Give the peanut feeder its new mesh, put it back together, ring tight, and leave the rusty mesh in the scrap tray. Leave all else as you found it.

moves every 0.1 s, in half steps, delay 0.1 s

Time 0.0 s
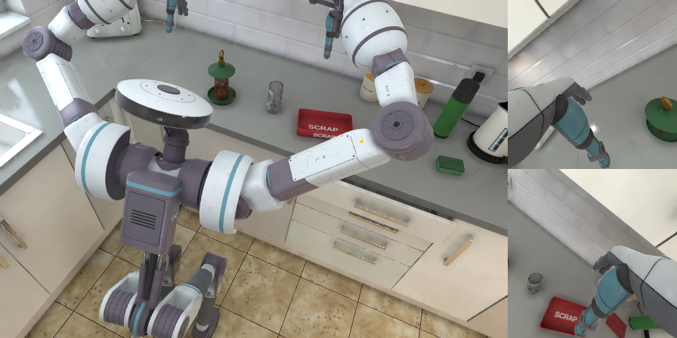C550 R577662528500600500527500596119t521486652i530630654m506630655e595639395 L437680587499600500473500404119t521514652i530370654m506370654e335682527

hold
Ri499500500m500498500
Ri497500500m500476498
Ri494500500m501446482
Ri493500499m502433454
Rm502450448
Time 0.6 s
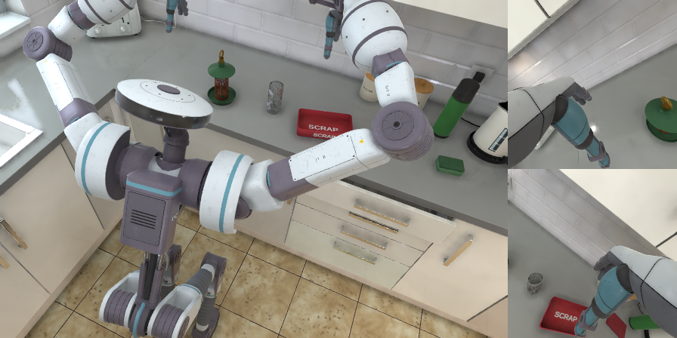C550 R577662528500600500528500596103t521486652i526629653m506590645e595639395 L437680587499600500473500404119t521514652i530370654m506370654e335682527

Rm502478462
Rm501494484
Rm501498492
Ri499499500m500499494
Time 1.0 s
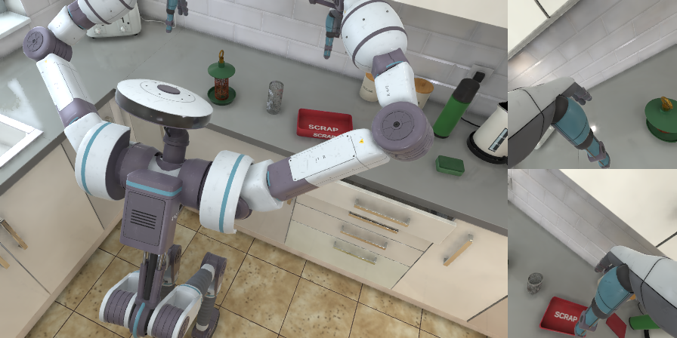C550 R577662528500600500528500596083t521486652i522625654m508555598e595639395 L437680587499600500473500404119t521514652i530370654m506370654e335682527

R495504503501500502500t500503501i499496500 L502500499500502500500t500497501i500503501m500504500
R487512506502502503500t500507501i500493500 L508500497500506500500t500493501i500507501m500507500
R472528511503502508500t500510501i500493499 L516502495500514500500t500490501i500510501m500510500
R455544519506504513500t500511501i500493499 L525504491500522500500t500489500i500511500m500511500
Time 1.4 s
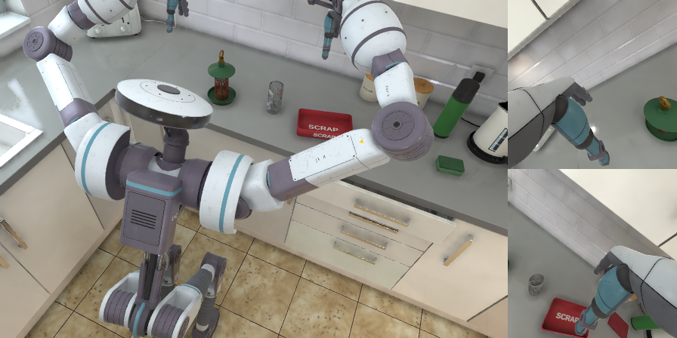C550 R576664529498600501528500596074t522491653i521617656m508554593e595639395 L438679587499600500470500405113t522509653i530376655m506375654e335682528

R441560526506506517500t500510500i500493499 L532506487500530500500t500490500i500510500m500511500
R430568531509506521500t500511500i500492500 L540506484500536500500t500490500i500510500m500511500
R425574534510506522500t500511500i500495500 L541506483499540498500t500489500i500510500m500511500
R424576533511506524500t500510500i500495500 L543506482499540498500t500489500i500511500m500511500e515510512
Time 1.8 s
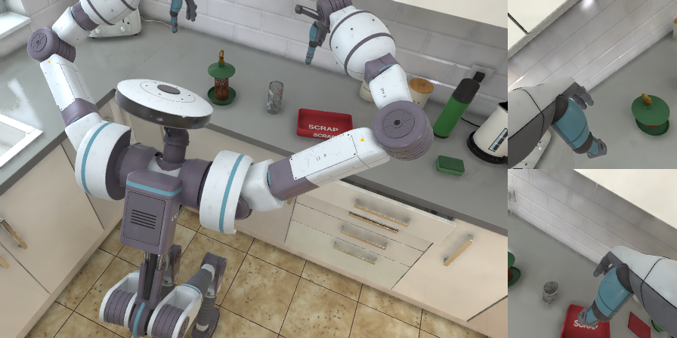C550 R563676535486599506532499595056t522505653i522608655m508554593e596640397 L445680584499600501450500413087t522496653i530389655m506389654e337684529

R424576533511508524500t500504500i500496500 L543506482499540498500t500488500i500511500m500511500e515510512
R422574534511508524500t500503500 L545504481500540500500t500489500i500511500m500511500e519510514
R422574534511506524500t500503500i500495500m500500499 L543506482499540498500t500490500i500511500m500511500e523512516
R422576534511506524500t500513499i501487499m500500497 L543508482499540498500t500491500i500511500m500512500e525512517
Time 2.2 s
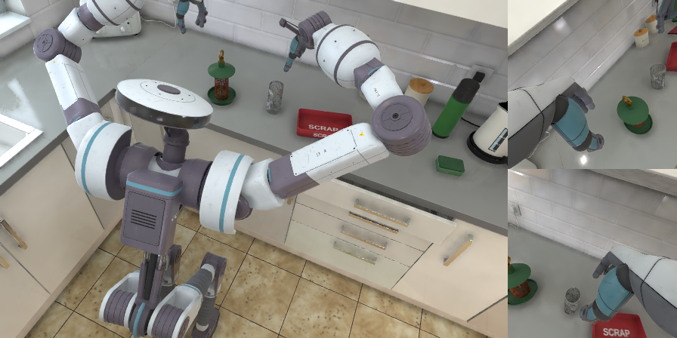C550 R547691542471595513537498593047t522511653i522604655m508554593e597640402 L454682581499600501428500431059t522482653i530403655m506402655e341686532

R422578534511508524500t499500500i500499500m500501500 L542506485499540498500t500491500i500511500m500512500e528510518
R422578534511508524500t500498500i500504500m500500501 L544506483500540500500t500491500i500506500m500511500
R422576534512506523500t500494500 L543506482499540498500t500491500i500506500m500505500
R422578534511506524500e486492566 L543508482499540498500t500501500i500502500m500501500
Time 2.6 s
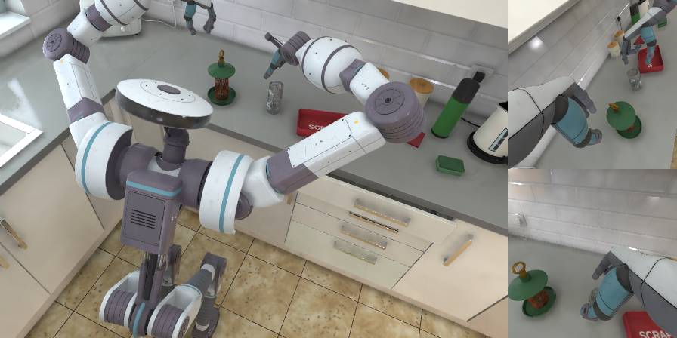C550 R530706549458588521542499591043t521514653i522601655m508554593e594638411 L463683577499600501411500454036t522472653i530414655m506417655e346688536

R421578532510506522500e509526577 L541506483499538498500t500492498i500510498m500504499
R424576533510508522500e527552585 L542506485500538500500t500499500i500503500m500502500
R429574534510508520500e530566590 L544504483500538500500t500496500i500501500
R429572534509506518500e525570594 L544506483500540500500t500498500i500501500m500501500
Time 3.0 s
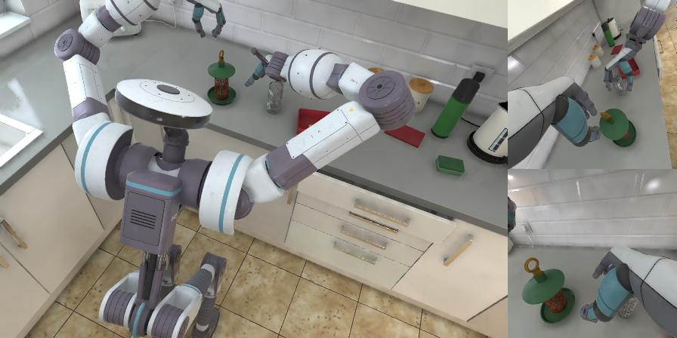C550 R514721556446580529547500588045t521513653i522603655m508554593e594641426 L471684574500600501402500480026t522467653i530421654m506419654e354691540

R431574533507504515500e517570596 L540512484498536501500t501485496i500510497m500505498
R434574533505502511500 L535518487498532501500t500499500i500499500m500499500
R440568532 L524526489499524498500
R449560528e499564579 L516536492499516498500m500497501
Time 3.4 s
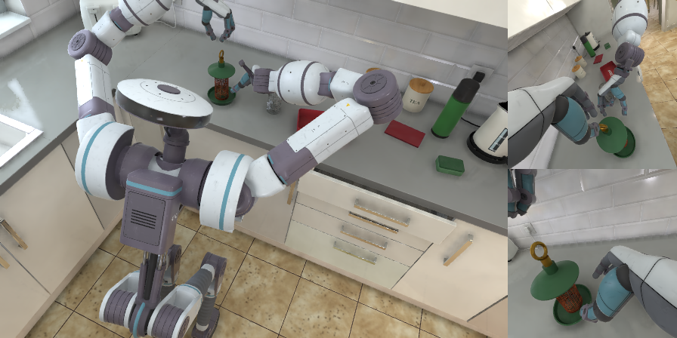C550 R500735562441574533549501587045t521513653i522603655m508554593e597653445 L479687571500600500400500504017t522460652i530424653m506421654e363693544

R460546523e507570562 L505534497
R474534515e510560541 L503526498
R487518509e507536522 L502514499500500500500
hold
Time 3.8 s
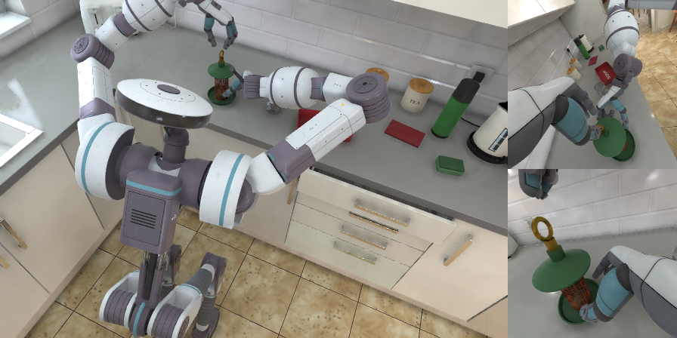C550 R493744566441573533549501587045t521513653i522603655m508554593e597665458 L481693570500600500400500509026t522465653i530419654m506419654e364697545

hold
hold
hold
R493504504 L501502502500504500500
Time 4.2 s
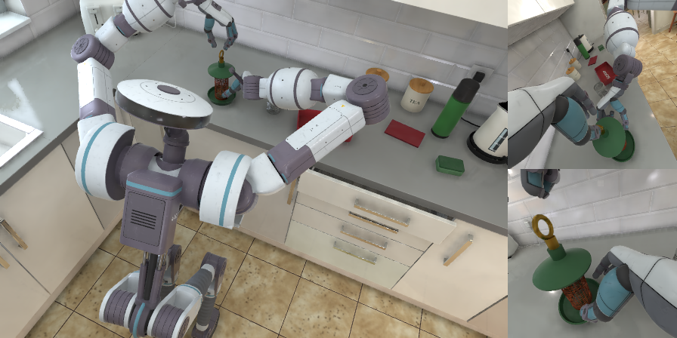C550 R493744567440573533549500587045t521513653i522603655m508554593e597667459 L481693570500600500400500509026t522465653i530419654m506419654e364698545

R485510510502500499500 L501504502500510500500
R472522516e495534537 L499506503500518500500
R467532519e498554544 L497506502500526500500
R471538518e498556542 L498510504498530501500
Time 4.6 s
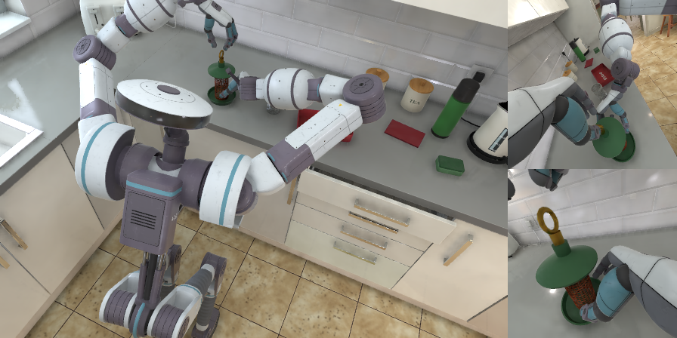C550 R489747569441573533549500587045t521513653i522603655m508554593e596669463 L481694570500600500402500518026t522465653i530419654m506419654e366699546

R480534513e501550531 L499514503498530501500
R490530507e508550519 L501518502500522500500
R496526500e511546510 L499520498500516500500
R499524498e508532505 L499520498
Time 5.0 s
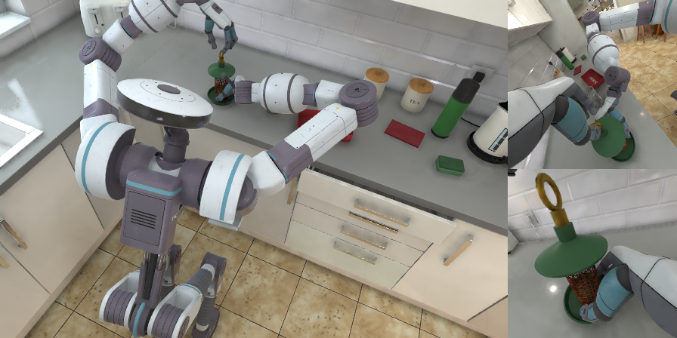C550 R485754571441573533549500587045t521513653i522603655m508554593e596680470 L480697571500600500406500535026t522465653i530419654m506419654e369701547

R499526498 L500518500e501506502
R500528500
R498536501t496499500i498501500 L499502503
R498540501
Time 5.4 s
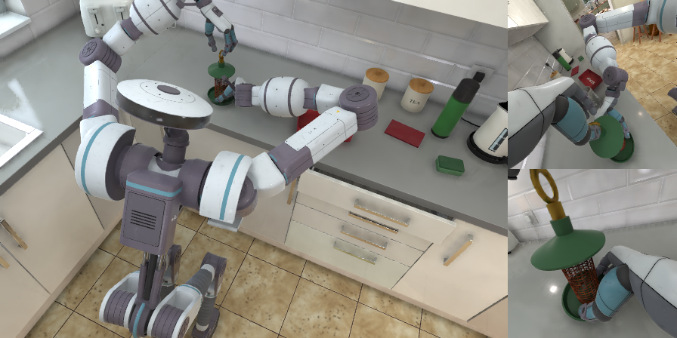C550 R486756571440573534549499587045t526513653i524603655m508554593e597684470 L480699570500600500407500538026t522465653i530419654m506419654e369703547

R498540504497500499500t493499500i496501500
R496540505t491499500i496500500
R496540505t490498500i495500500
Rt489499500
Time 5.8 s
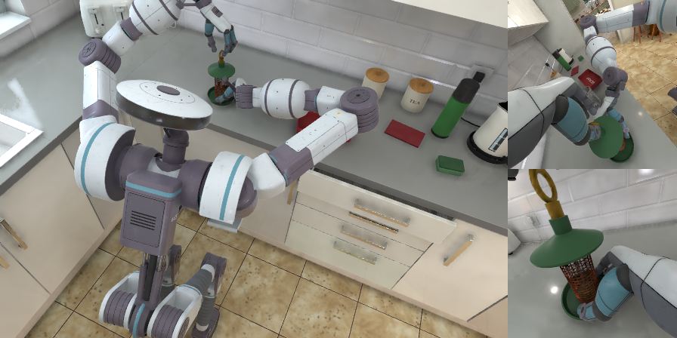C550 R486756570440572535548498588045t527513653i524603655m508554593e598685470 L480699570500600500407500537026t522465653i530419654m506419654e369703547

Rt488498500i494500500
Rt487498500
Rt486498500i494501500
Rt486498499i494501499
Rt485498499i494501499 L502506511
Rt484498499i494501499 L503508515
Rt484498499i494501499
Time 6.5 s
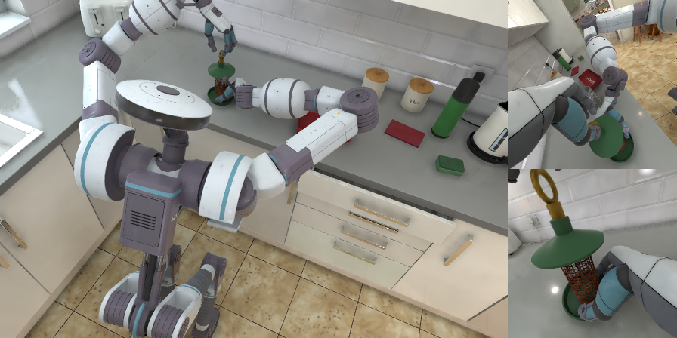C550 R486755570440572535548498588045t526513653i522603655m508554593e598685470 L480699570500600500407500537026t522465653i530419654m506419654e369703547

Rt483498498
Rt482497498
hold
Rt482498499
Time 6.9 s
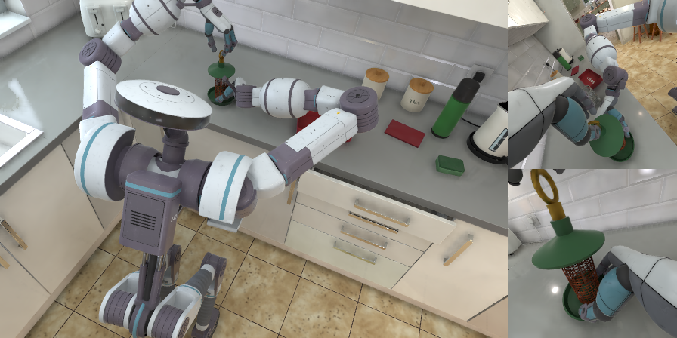C550 R485755571439572535548498588046t524513653i521604654m508554593e598685470 L480700571500600500407500537026t522465653i530419654m506419654e369703547

L503508508
Rt481497498 L503514508
L503520508
Ri495500500 L503528508
L502530506t500498500i500502500m500502500
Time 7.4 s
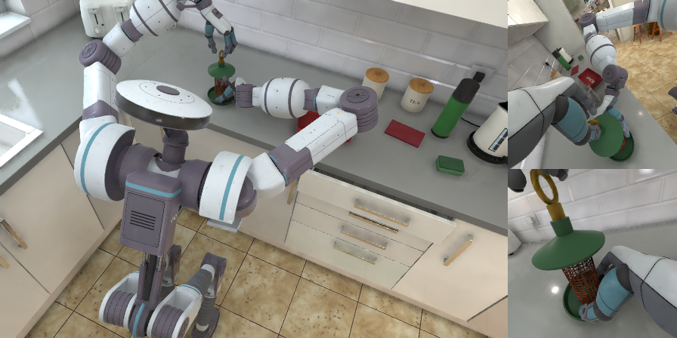C550 R485755571439572535548498588046t524513653i521604654m508554593e597685470 L480702571500600500407500537026t522465653i530419654m506419654e369704547

L502528506t500496500i500505500m500505500
Rt482497498 L502518506
Ri495501500 L503512508t500496500i500505500m500505500
Rt482496499 Lt500497500i500505500m500505500
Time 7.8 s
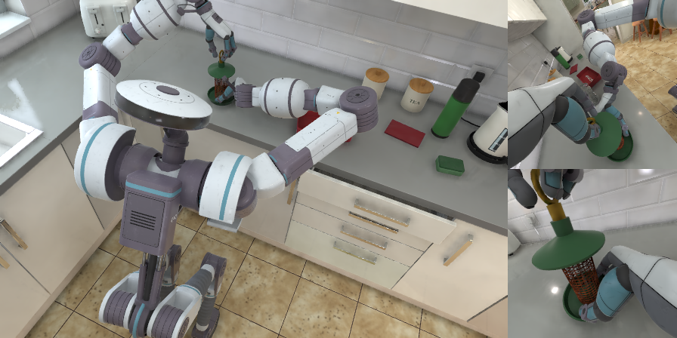C550 R485755571440572535548498587046t524513653i521603655m508554593e597685470 L480706571500600500407500537018t522462653i530423655m506423654e368707547

Lt500497500i500505500m500505500
Lt500497500i500505500m500505500
Rt483496498 Lt499497500i500505500m500505500
Rt492500499i499500499 L500504507t499497500i500505500m500505500
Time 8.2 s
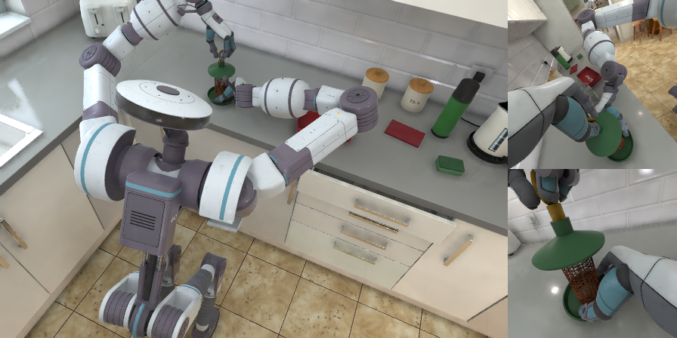C550 R485755571439572535548498588045t524513654i521603655m508554593e597685470 L481706571500600500407500537008t522458653i530429655m506429654e368707547

Rt496506499i500494499m500500497 Lt500496500i500505500m500505500
Rt497512499i501488499m500499496 Li500501500m499500500
Rt496509500i499491500 Lt500496500m500499499
Rt494506500i498493500m500500496 Lt501490497i500509497m500504498
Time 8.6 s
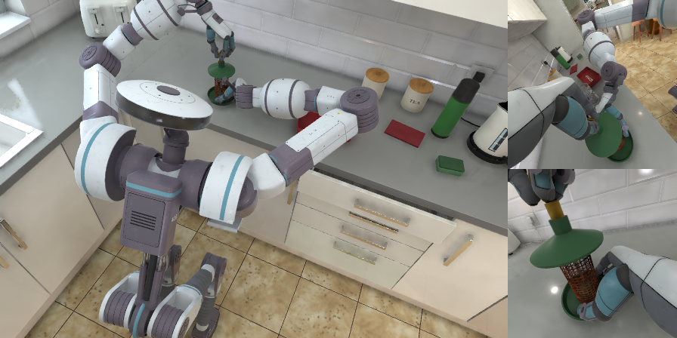C550 R486756570440572535548498588043t528515653i524603655m508554590e598685470 L481706570500600500407500538003t521455653i530432655m506432655e368707547

Rt493502500i497496500m500500496 Lt502478492i499518493m501510496
Rt493500500i497497500m500500496 Lt503473488i499522490m501512495
Rt492498500i497498500m500501497 L503504508500494500500t503476490i499520492m501509496
R495540503t492497500i497499500m500501500 L503504508500478500500t504472488i499521490m501510495
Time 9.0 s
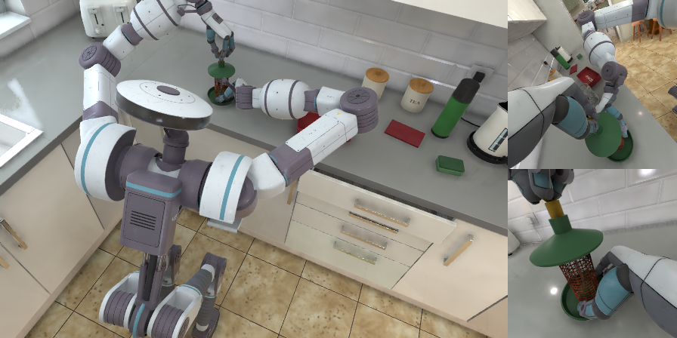C550 R486756571440572536549497587040t529517653i525602655m508553585e598686470 L481706570500600500407500537000t521453652i530434655m506434654e368707547

R495542503m500501502 L504504507500466500500t505469486i498522490m500511495e470488491
R495544503m500500503 L504506507498460501500t506467484i497522489m500512494e466482488
Rt492496500i497500500m500500503 L505506508498458501500t507466484i496519490e469484489
Rm500500503 L507506510498456501500
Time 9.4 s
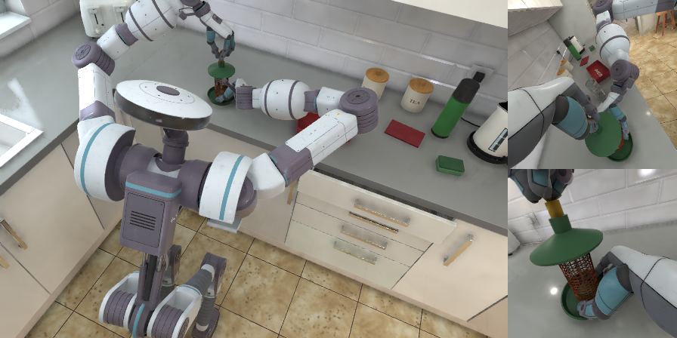C550 R486756570440572536549497587040t530518653i525603655m508554587e598686470 L481706570500600500401500516000t519453652i531437654m505433654e363705546

L507506510500456500500
Rm500500502 L505506511500458500500t507469485i499523489
L503506512499458498500
L503506512497458499500
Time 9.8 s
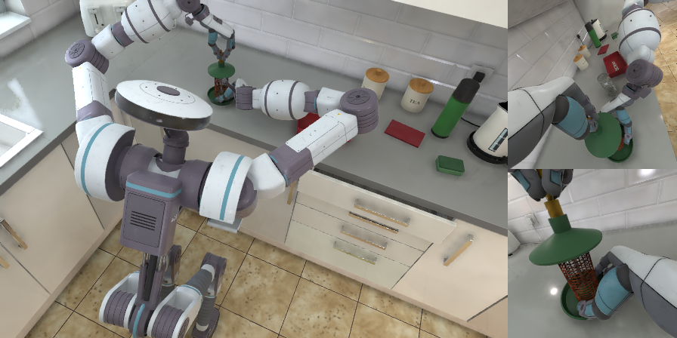C550 R486756570440571536549496587041t530518653i525603655m508554590e598686470 L482706570500600501401500486000t520451652i529434655m505435654e359703544

Rm500500501 L503506512498458501500
L503506512500458500500e487472492
L501506513500458500500e490472492
L500506512500458500500
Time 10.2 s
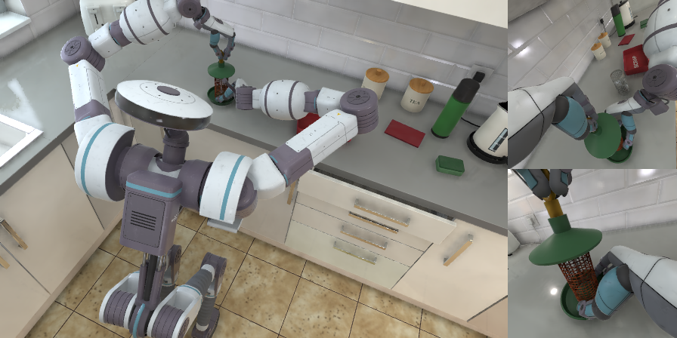C550 R486756570440571537549496587041t530517653i525603655m508554591e598687470 L483706570500600500409500459000t519451651i528434655m505436654e356699543

L501506513498458501500
L501506513498456501500
L501506513498456501500t508470486i501525488
L499506513500458500500
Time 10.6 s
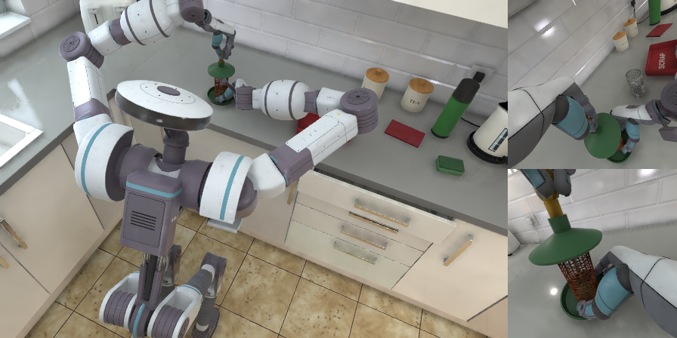C550 R486756570440571537549496587041t531517653i526602655m508554591e598687470 L484706571501600500425500434000t519451651i528434655m505436654e357694542

L499508513501464502500
L498508511499478503500
hold
hold
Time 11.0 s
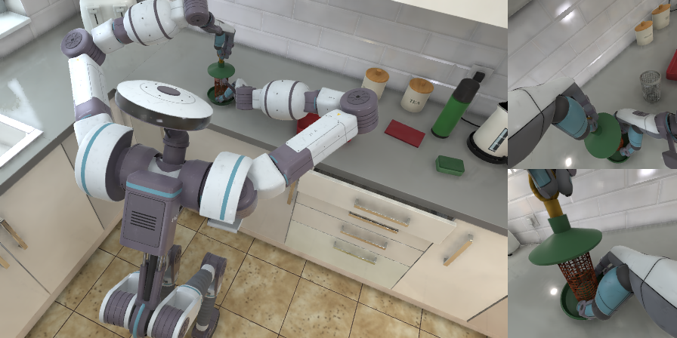C550 R486756570440571537549496587041t531517653i526602655m508554591e598687470 L484706572500600501440501420000t520451651i529434654m505436654e359691542

L498506508
hold
hold
hold
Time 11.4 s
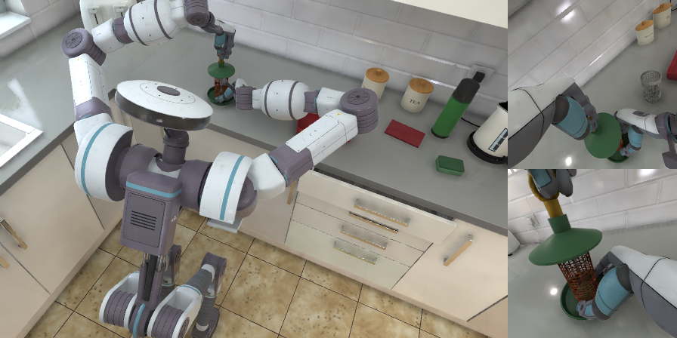C550 R486756570440571537549496587041t531517653i526602655m508554591e598687470 L485706572500600501440500420000t520451651i529434655m505436654e359691542

Lt508472488i500524489m501509495
Lt504486495i500512495m501504498
Lt499500500i501500500m500499500
Lt500501500i500499500
hold
Lt500501499i499500499m500499500
Lt500501500i500500499m500498500
Lt500505500i500495499m500493500
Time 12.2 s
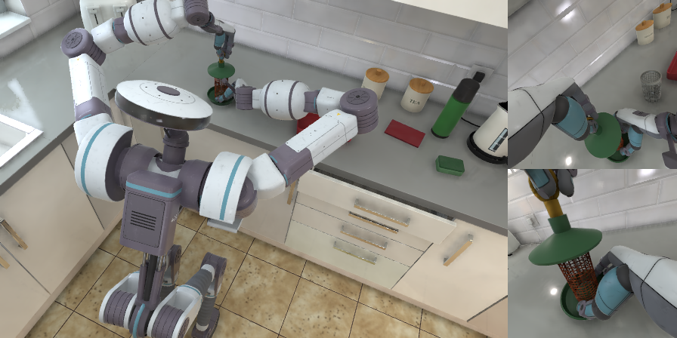C550 R486756570440571537549496587041t531517653i526602655m508554591e598687470 L484706572500600500440500420000t520453651i529431655m505435654e359691542

Lt501510501i500490499m500489500
Lt501508502i500490500m500490501
Lt501503501i501496500m500496501
L500498507t501503501i501498501m500496501
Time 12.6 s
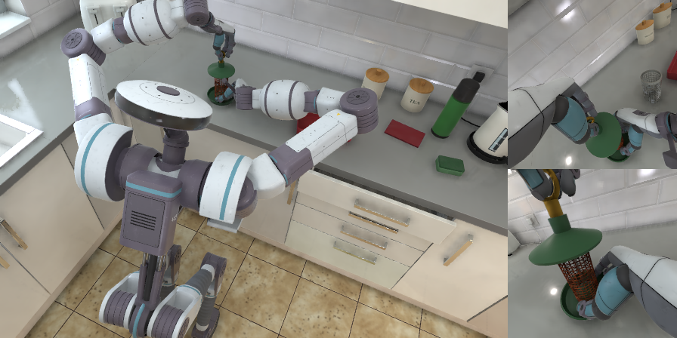C550 R486756570440572537549496587041t531517653i526602655m508554591e598687470 L484706572500600500440500420017t520461652i529423654m505425654e359691542

L500490507t501506500i501496500m500494500
L500476507t501510500i500492500m500490500
L501464509t500512500i500490500m500489500
L501460509t500512500i500489500m500489500
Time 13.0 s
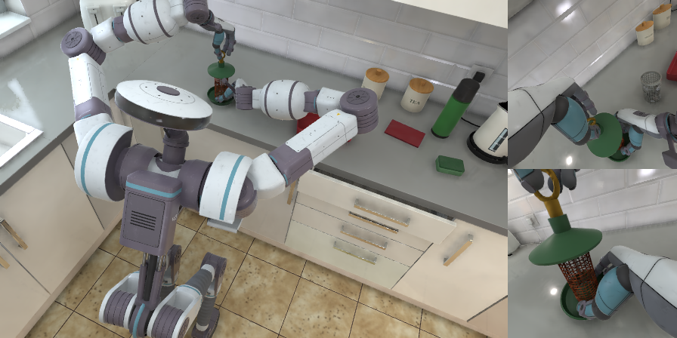C550 R486756570440572537549496587041t531517653i526602655m508554591e598687470 L484703572500600500440500420028t521466653i530418654m505418654e360690542

L501468509t500512500i500489500m500489500
L500484507t500512500i500489500m500489500
Lt500511500i500489500m500489500
Lt500507500
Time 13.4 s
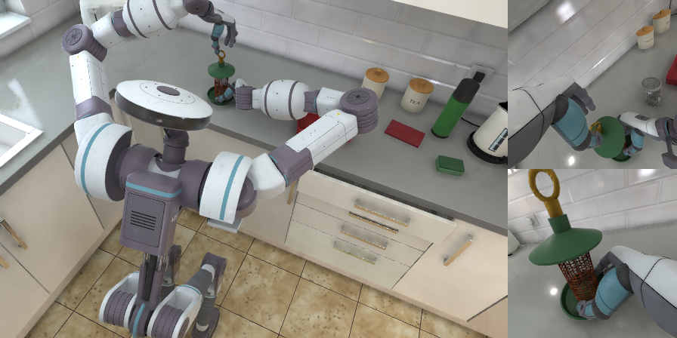C550 R486756570440572537549496587041t531517653i526602655m508554591e598687470 L484696572500600500440500420056t521481653i530404654m505404654e361687542

hold
hold
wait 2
Lt500501501i499498501m500501500
Lt500507501i497491501m501516494
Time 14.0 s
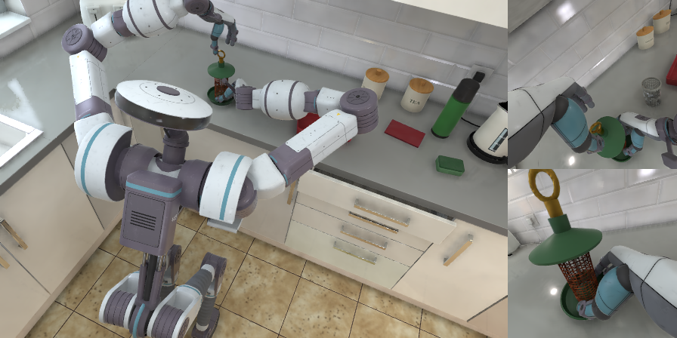C550 R486756570440572537549496587041t531517653i526602655m508554591e598687470 L484695572500600500440500420071t521488653i530397654m505397654e361687542

Lt500516501i494483501m502540472
Lt500522499i493482499m502545450
Lt501519498i495483497m502530448
Li497491497m501511467
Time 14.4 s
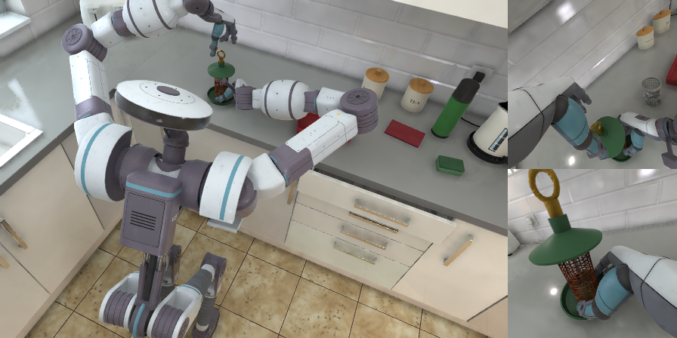C550 R486756570440572537549496587041t531517653i526602655m508554591e598687470 L484695572500600500440500420077t521507654i524378655m507441616e361687542

Lm501502488
Lm500500496
Lt500501500m500500498
hold
Lt500493501i500509502
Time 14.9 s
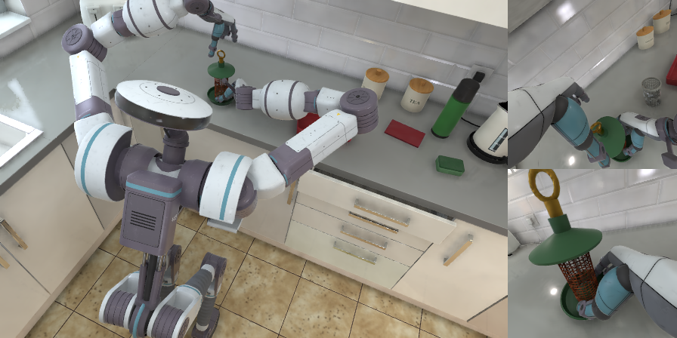C550 R486756570440572537549496587041t531517653i526602655m508554591e598687470 L484695572500600500440500420085t522514652i522371653m508445594e361687542

L498508508501500497500t500489502i500513502
L497510509504500495500t500486501i500515501
L494516509506500494500t500489500i500512500
L491518508508500495500t500493500i500511500e474510493
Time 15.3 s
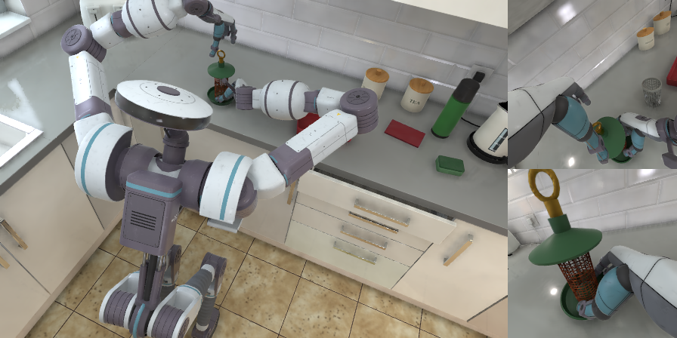C550 R486756570440571537549496587041t531517653i526602655m508554591e598687470 L484696572501600502440502420070t522505653i522384655m508446593e360687542

L491522508509500492500i500510500e465512490
L491522508511500491500t499499498i499511500e467514490
L489524509509500492500t499496499i499511500
L489522509509500492500t500492500i500511500
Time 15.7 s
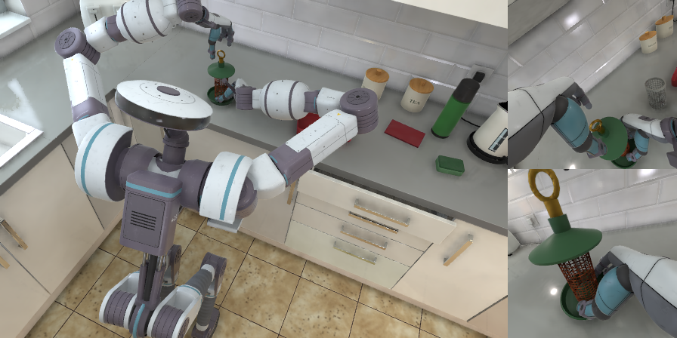C550 R486756570440571537549496587041t531517653i526602655m508554591e598687470 L482699572506599509440511420056t522497653i522397654m508446593e354690540

R495544503 L488524508509500492500t500490500i501511500
L490522507511500491500t500489500i501511500
L491524508511500491500t500489500i501511500
L491522508509500492500t500489500i500504500
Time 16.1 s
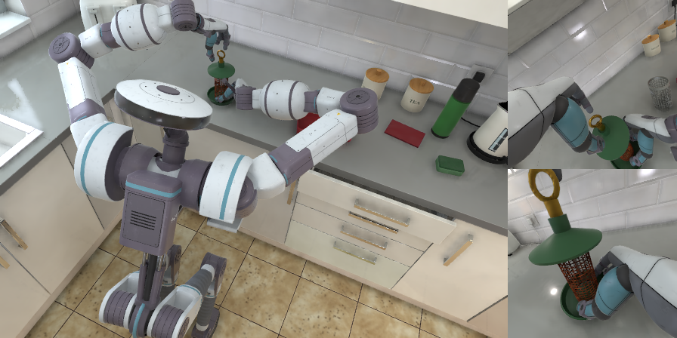C550 R486756570440571537549496587041t531517653i526602655m508554591e598687470 L480702573512598516441520422039t521487653i522410655m508446593e348694538

L489522509509500492500t500489500i500504500
L491520508507500493500t500489500i500502500
L495516508506500494500t500489500
L498512508t501495499i501507499m500500499
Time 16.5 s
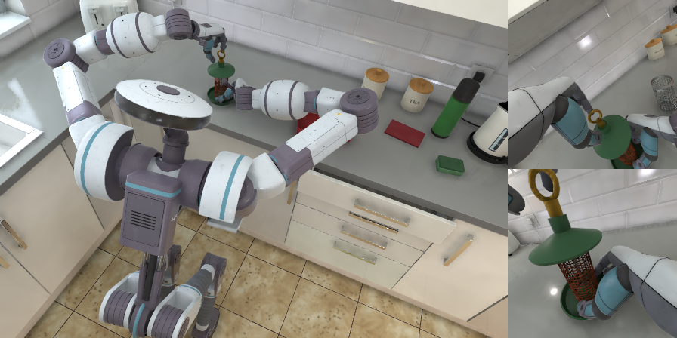C550 R486756570440571537549496587041t531517653i526602655m508554591e598687470 L478705573518596523443529423022t521474653i523417655m508446593e343699536

L500508507502502499500t500501500i500501500m500499500
Lt500499500i500499500m500499500
Lt500495499i500503499m500500499
Lt501482496i502516496m500501496
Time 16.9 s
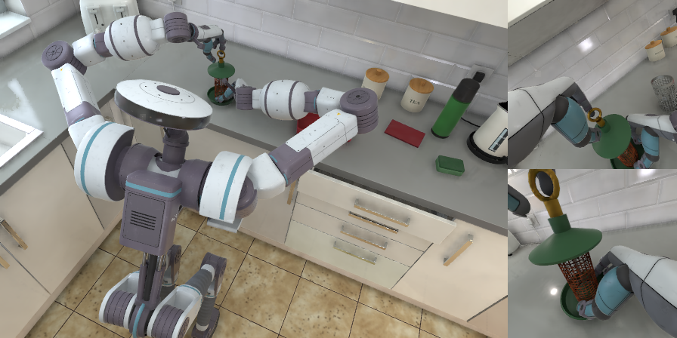C550 R486756570440571537549496587041t531517653i526602655m508554591e598687470 L478706573519595525443532425017t521470653i523419655m508445593e341700535

Lt500499500i500498500m500501500
L488504508498502501500t500503501
L472504504498504501500i498489502
L465502494497506499500i499496501
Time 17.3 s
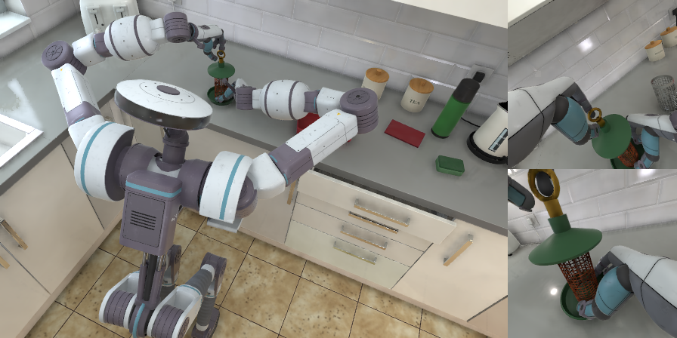C550 R486756570440571537549496587041t531517653i526602655m508554591e598687470 L477706573519595525442531425009t522463652i524421654m508446592e341700535

L474504481497506499500
L490506473498506501500i500503500e481496489
L507506470498508501500e495494496
L523504476498508501500i501504499e510490505
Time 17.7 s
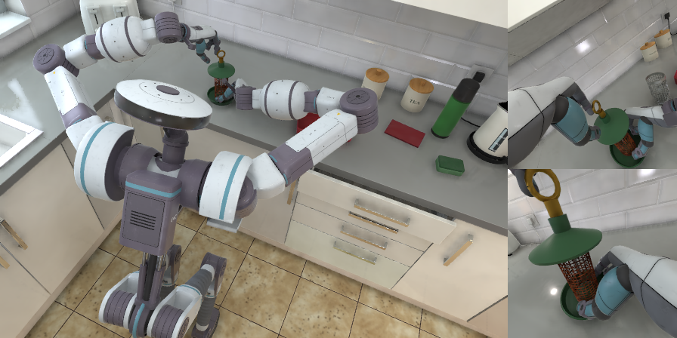C550 R486756570440571537549496587041t531517653i526602655m508554591e598687470 L472706569520595524439531427015t522466653i522415655m508446593e335701532

L535504487498508501500
L539506506498508501500
L537508521500508500500
L528506536499506498500i499498501
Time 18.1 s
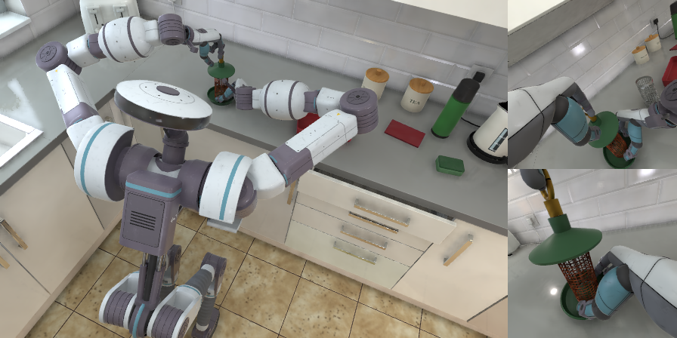C550 R486756570440571537549496587041t531518653i526603655m508554591e598687470 L477705564521595522435530430013t522466653i524421654m508446593e338699534

L518506546499506498500i499497501
L501504549499506498500i499496501
L484504549500506500500i499496501
L469504537500506500500i499496501
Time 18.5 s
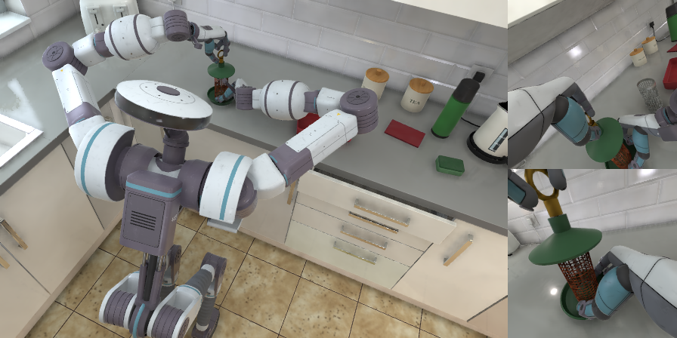C550 R486756570440571537549496587041t531517653i526603655m508554591e598687470 L481706571522595521432531433013t522466653i523420654m508446593e341701536

L460506523500506500500
L461506506500506500500e461506477
L466504491497508499500e463500476
L478504476497508499500i500502499
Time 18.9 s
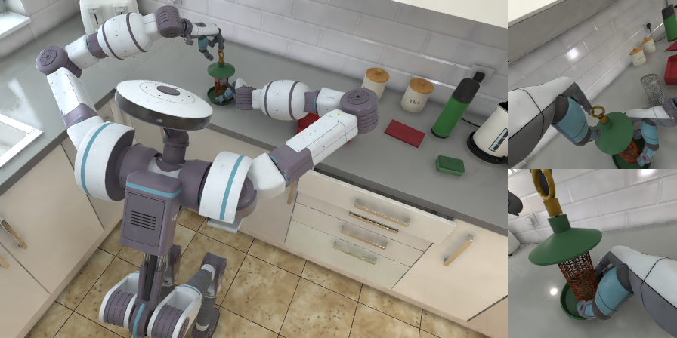C550 R486756570440571537549496587041t531517653i526602655m508554591e598687470 L474706574523595521429531436016t522466653i522415656m508446593e335703532

L489504469500508500500i500503499
L508504471500506500500
L521504477498506501500i500503499
L535506492498508501500
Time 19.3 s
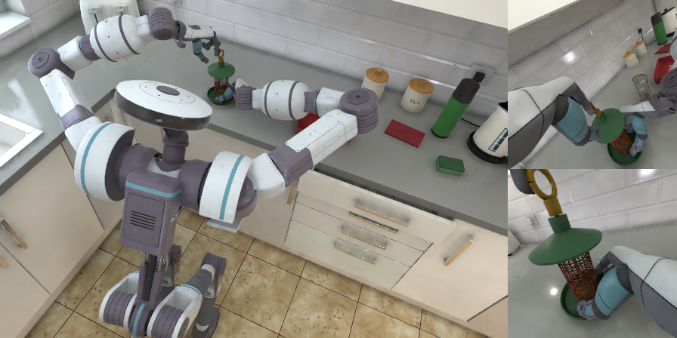C550 R486756570440571537549496587041t531517653i526603655m508554591e598687470 L471705568524595520426531440015t522466653i523416655m508446593e331703529

L541506504498508501500
L539506523498508501500
L529506538499506498500e523498514
L516506547499506498500i499498501
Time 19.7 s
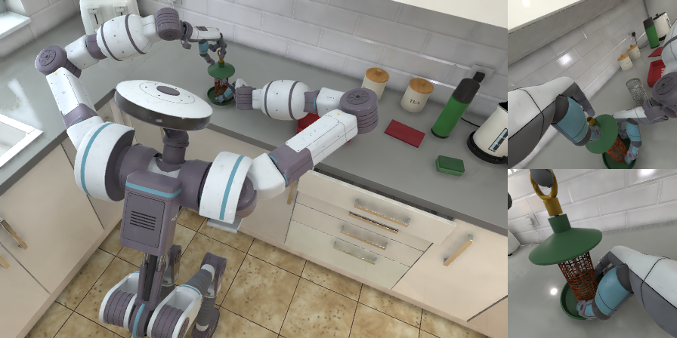C550 R486756570440571537549496587041t531518653i526603655m508554591e598687470 L478705566524595518423530444013t522466653i523420654m508446593e337703533

L499504550500506500500i499497501
L483504544500506500500i499497501
L469504537500506500500
L462506522499506498500i500498500
